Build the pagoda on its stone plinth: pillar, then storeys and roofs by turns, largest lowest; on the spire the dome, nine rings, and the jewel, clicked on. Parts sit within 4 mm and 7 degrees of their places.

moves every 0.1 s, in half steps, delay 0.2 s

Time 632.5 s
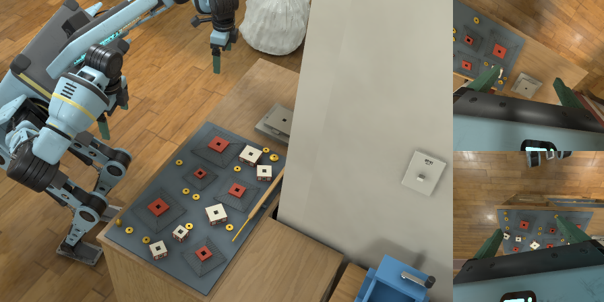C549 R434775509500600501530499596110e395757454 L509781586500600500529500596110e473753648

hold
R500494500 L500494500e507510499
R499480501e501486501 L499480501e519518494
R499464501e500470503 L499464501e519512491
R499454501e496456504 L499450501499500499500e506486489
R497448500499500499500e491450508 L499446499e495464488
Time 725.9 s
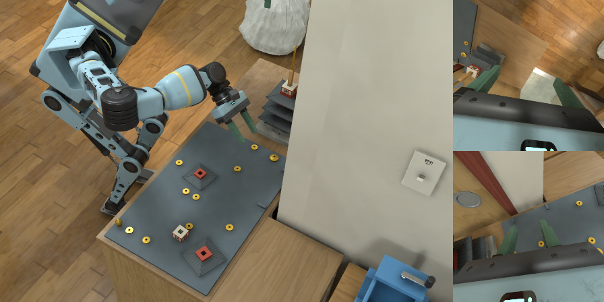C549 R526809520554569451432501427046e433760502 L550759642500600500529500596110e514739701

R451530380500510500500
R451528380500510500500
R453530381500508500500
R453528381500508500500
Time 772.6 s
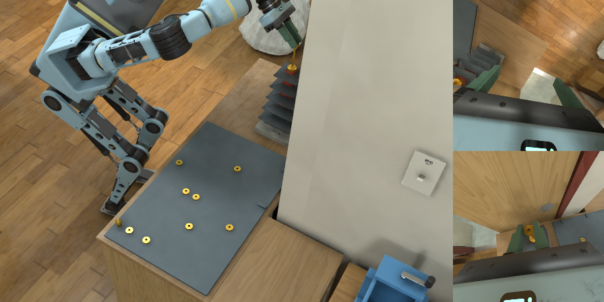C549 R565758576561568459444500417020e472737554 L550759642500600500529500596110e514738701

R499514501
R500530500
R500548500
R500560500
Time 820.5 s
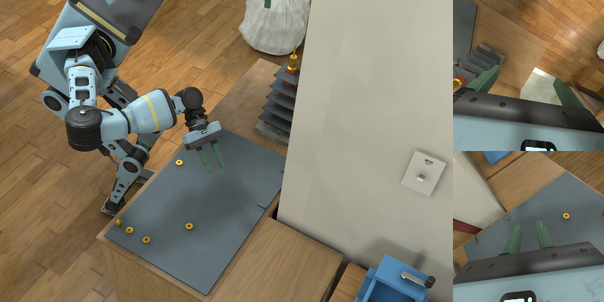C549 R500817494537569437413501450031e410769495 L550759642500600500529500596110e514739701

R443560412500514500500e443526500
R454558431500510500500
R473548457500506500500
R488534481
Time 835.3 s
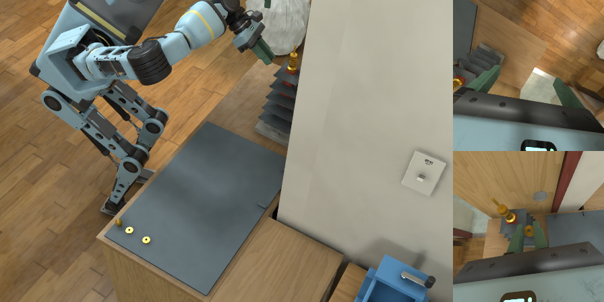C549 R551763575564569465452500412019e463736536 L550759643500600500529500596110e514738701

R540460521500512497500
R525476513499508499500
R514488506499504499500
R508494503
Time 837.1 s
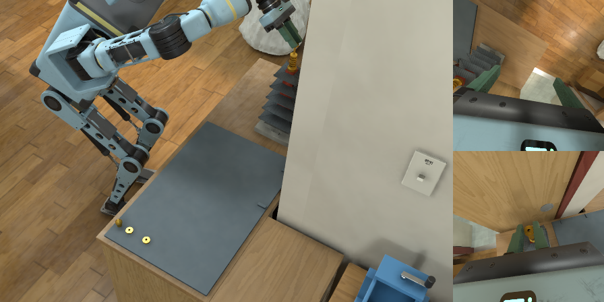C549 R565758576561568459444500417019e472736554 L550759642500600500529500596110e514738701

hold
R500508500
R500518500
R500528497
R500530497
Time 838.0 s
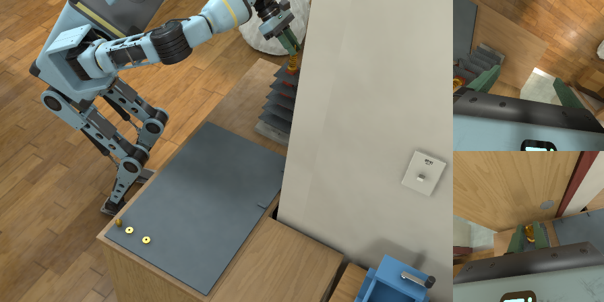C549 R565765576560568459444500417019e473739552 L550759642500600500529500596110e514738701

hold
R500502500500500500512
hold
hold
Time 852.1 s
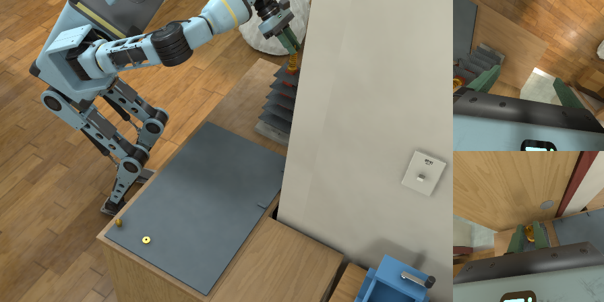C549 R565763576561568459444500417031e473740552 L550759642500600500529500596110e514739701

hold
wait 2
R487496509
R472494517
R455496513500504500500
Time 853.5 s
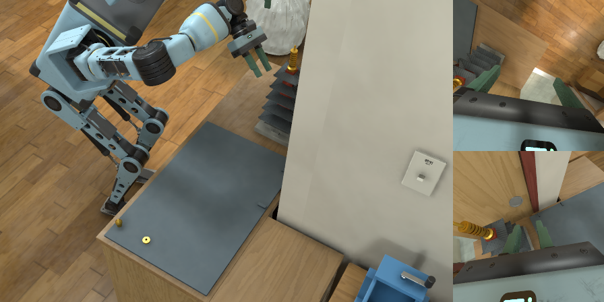C549 R535776555548568445424501435031e459741528 L550759642500600500529500596110e514739701

R419556401501530501500e443530433
R419554401499528501500e440532439
R420552402499528501500e435532443
R419554403501530501500e434538447
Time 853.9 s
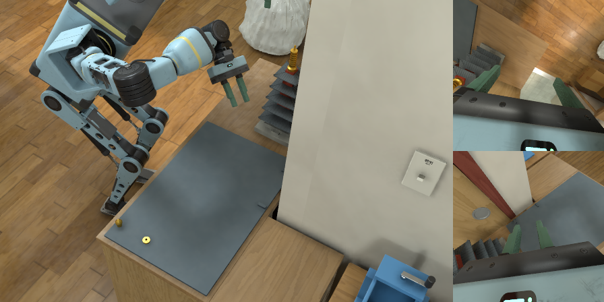C549 R515789531533569435411500455031e447747513 L550759642500600500529500596110e514738701

R420552405500528500500e429540451
R419554406499528501500e426538456
R419552406500528500500e423542462
R420550405500528500500e420540467
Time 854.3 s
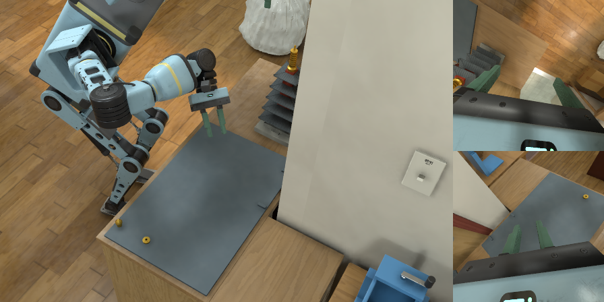C549 R500799513520569430404500472031e431756502 L550759642500600500529500596110e514739701

R419552403500530500500
R419552406500530500500
R420552408499528501500
R422552406499528501500
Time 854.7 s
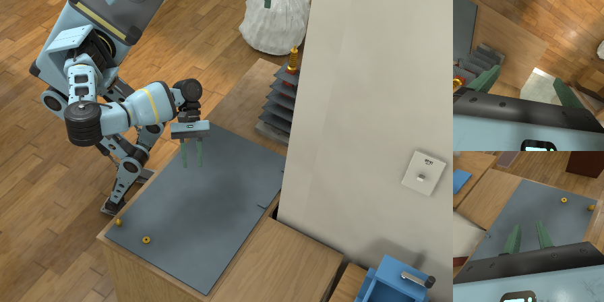C549 R482811492505570428400501494031e413765496 L550759642500600500529500596110e514739701

R420552405500528500500
R419552406500528500500
R421552409499526499500
R433554423497524500500
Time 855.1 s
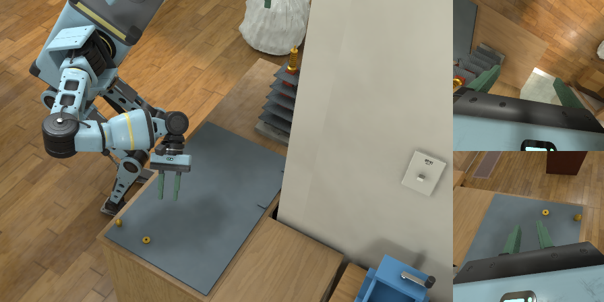C549 R465823472489570429401500515031e397774495 L550759642500600500529500596110e514739701

R447554440499520501500
R468544464500512500500
R487532485
R499520496
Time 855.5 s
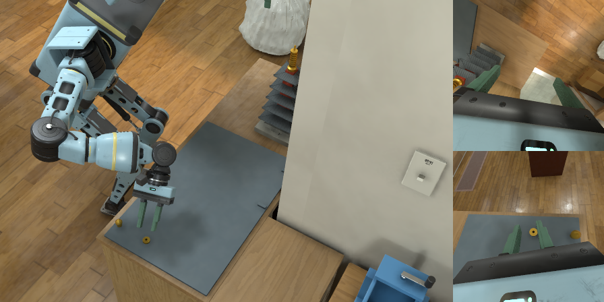C549 R453834459479569431404500530031e391777495 L550759642500600500529500596110e514739701

R500510500
hold
hold
hold
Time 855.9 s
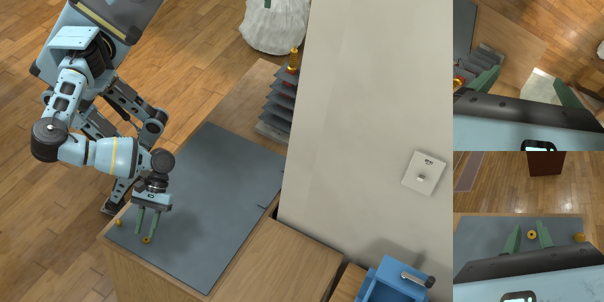C549 R453837458479569431405501530031e391778495 L550759642500600500529500596110e514739701

R501516501
R501534501
R501540501
R501536501500498500500
R500526500
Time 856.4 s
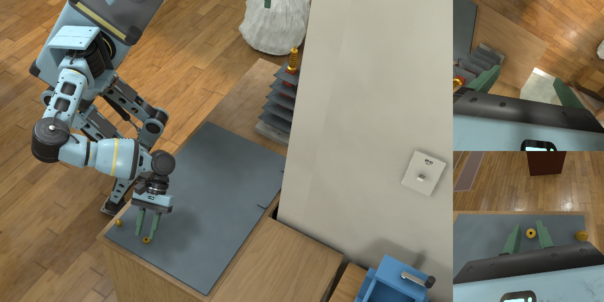C549 R453842458479569431405501530031e393778495 L550759642500600500529500596110e514739701

R500514500
R500506500
R500506500501500501481
hold
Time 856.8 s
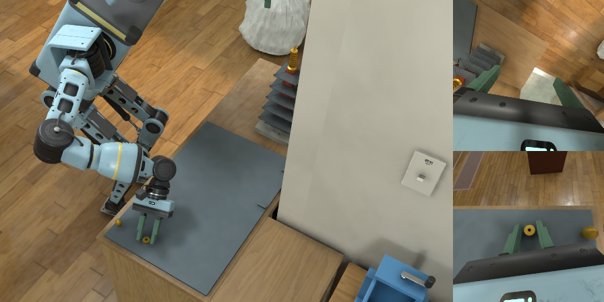C549 R453845458479569430404501529031e394778495 L550759643500600500529500596110e514738701

hold
hold
hold
hold
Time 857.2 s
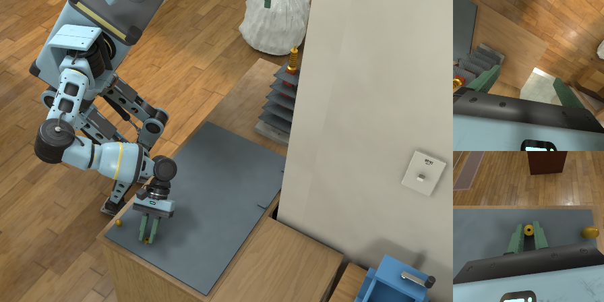C549 R453845458479569430404500529020e395778495 L550759643500600500529500596110e514739701

R497488500501500499490
R500470503
R517448519500494500500
R539436543500488500500
R559434566500482500500
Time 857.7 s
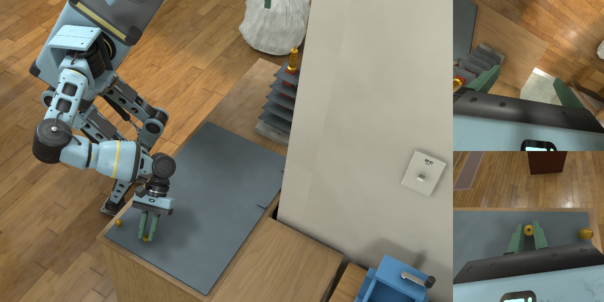C549 R455839460481569430404501527019e393778495 L550759642500600500529500596110e514739701

R572438580500476500500e545476497 Le501500499
R576440585501474501500e557470497
R576440585500474500500e561470502
R577442586500474500500
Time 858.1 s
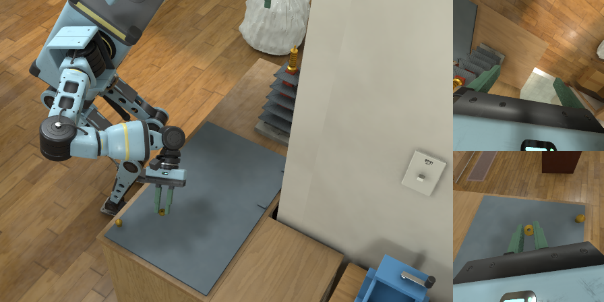C549 R469825476493569428401501510019e401773495 L550759642500600501529500596110e514739701

R579440588500474500500
R579440588500474500500
R579440585500474500500e575458518
R579440585500474500500e575454524
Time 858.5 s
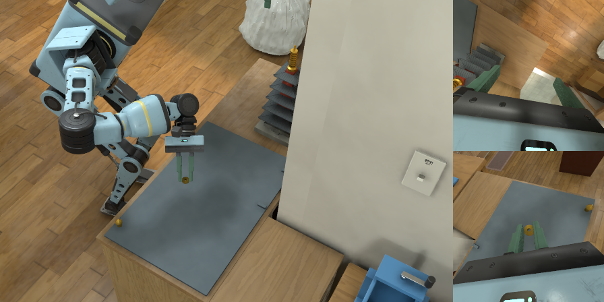C549 R488811498509569428401501488019e417767496 L550759642500600501529500596110e514739701

R577440586500474500500e575456530
R577440589501474501500
R579440588500472500500
R579442588500472500500
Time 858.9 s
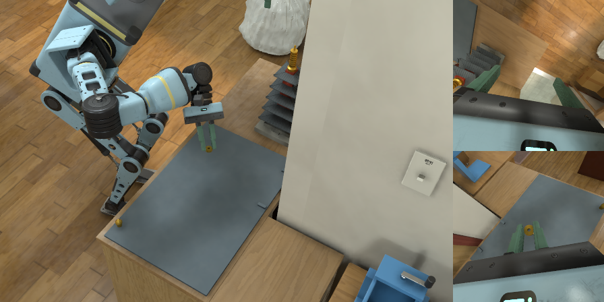C549 R503799514521569431404500471019e434757503 L550759642500600500529500596110e514738701

R579440588500474500500e565462549
R577440589501474499500e559456554
R577440589501474499500
R577440589500472500500
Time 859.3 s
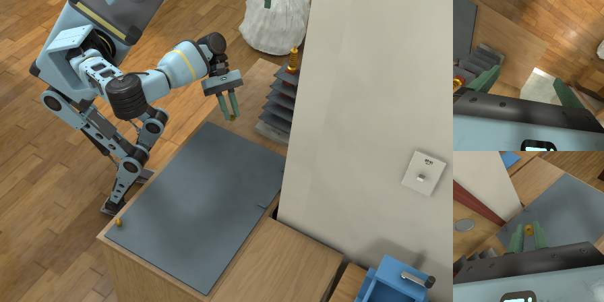C549 R522784536536569437413500451019e448749514 L550759642500600501529500596110e514739701

R577442589499472499500
R577442589499474499500
R579440591499474499500
R577440589501472499500e540472574
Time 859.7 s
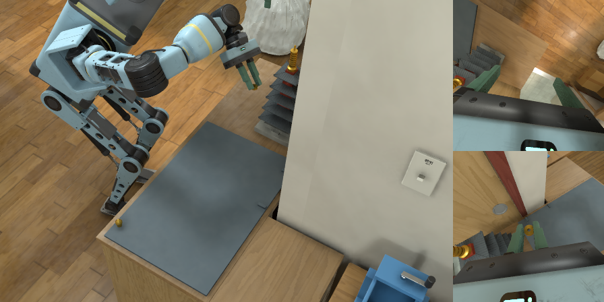C549 R539771555548569445425499434019e460742528 L550759642500600501529500596110e514739701

R574442589501472499500
R566448580500476497500
R557458567499480499500
R540470545499486499500
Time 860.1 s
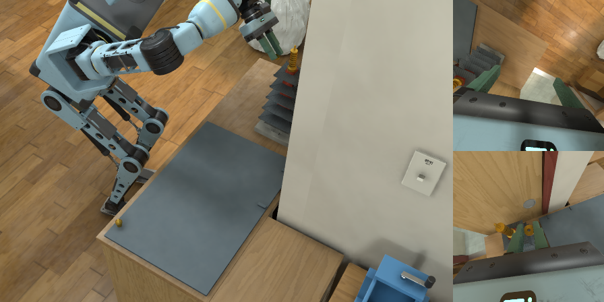C549 R553760572557568454437500422019e469737545 L550759643500600500529500596110e514739701

R523482525501492499500
R511490512501496499500
R507496507500498500500
R504498504
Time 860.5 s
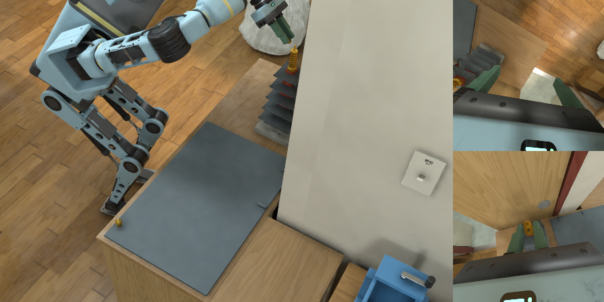C549 R559755579560568458443500418019e471737552 L550759642500600500529500596110e514739701

hold
hold
hold
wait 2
R513502491
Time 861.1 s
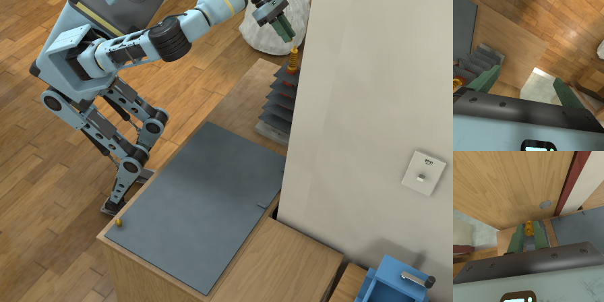C549 R560755580560568458443500418019e472737553 L550759642500600500529500596110e514739701

R524504481500498500500
R522508483
R515512489
R507514496
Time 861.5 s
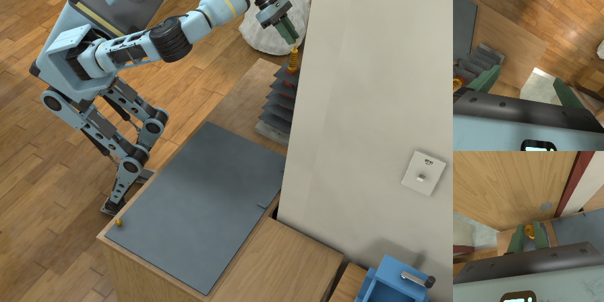C549 R563756577561568459444500417019e473738553 L550759642500600500529500596110e514739701

R501512499
R500508500
hold
R500500500
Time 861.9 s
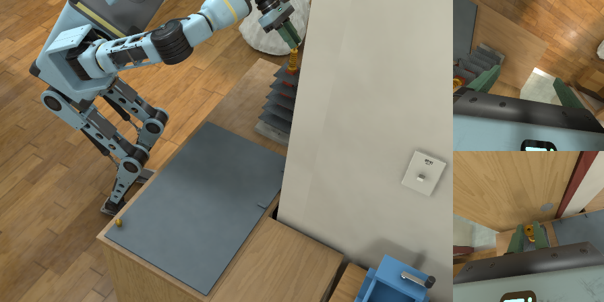C549 R564758576561568459444500417019e473739553 L550759642500600500529500596110e514739701

hold
R500500500
R500506500
R500512500
R501516499
R501516499
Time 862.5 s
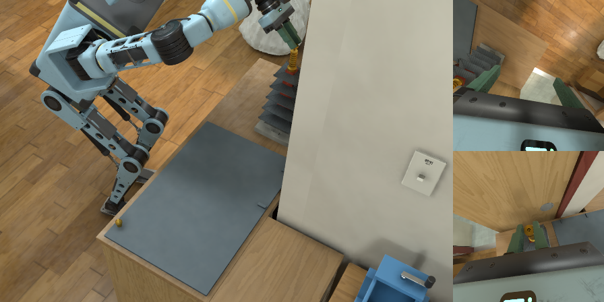C549 R564759576561568459444500417019e473740553 L550759642500600500529500596110e514739701

hold
hold
R500502500500500500512
hold
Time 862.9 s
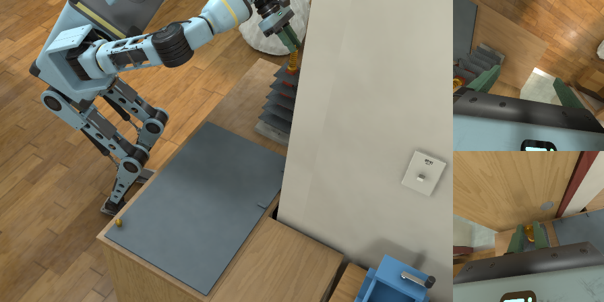C549 R565761576561568459444500417019e473741552 L550759642500600500529500596110e514739701

hold
hold
hold
hold
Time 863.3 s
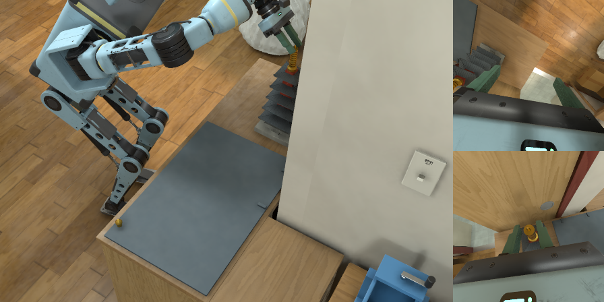C549 R565762576561568459444500417031e473741552 L550759642500600500529500596110e514739701

R487494509
R469492517
R451492514500502500500
R438498502
R427508469500502500500
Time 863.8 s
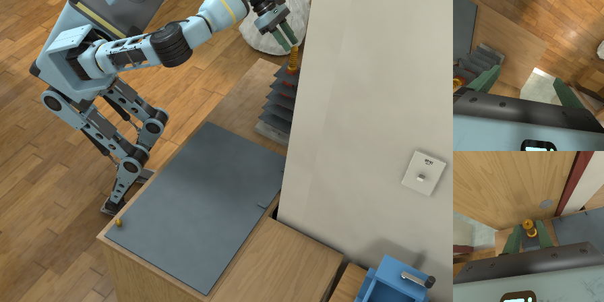C549 R557760579561568458443500418031e472739549 L550759643500600500529500596110e514739701

R417518435500504500500e448496412
R408524416501504501500e436504402
R404526411501504501500e428512401
R406526413501504501500e422520406
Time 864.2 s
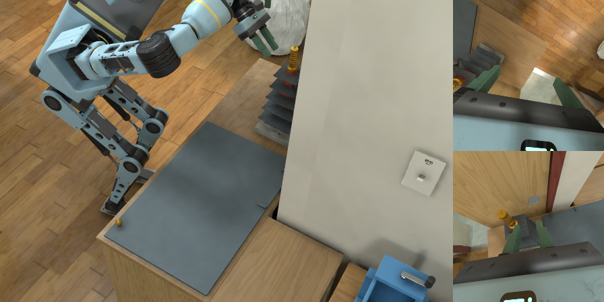C549 R538764565560568457442501419031e461738532 L550759642500600500529500596110e514739701

R403526413500506503500e414522413
R401528411500506503500e408528418
R403528413e401534425
R403528413500504500500e393542432
